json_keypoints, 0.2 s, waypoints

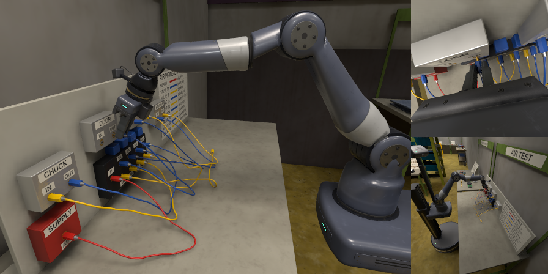R 742 104 222, 49 0 -87, 0 -100 1, 13. Base. Camera 374 671 458, 21 -91 -37, -97 -22 0
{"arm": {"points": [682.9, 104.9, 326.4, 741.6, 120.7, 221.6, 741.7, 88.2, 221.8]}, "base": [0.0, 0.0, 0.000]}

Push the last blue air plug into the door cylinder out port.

{"arm": {"points": [683.6, 104.7, 326.3, 742.8, 114.5, 221.9, 742.8, 94.1, 222.0]}, "base": [0.0, 0.1, 0.000]}
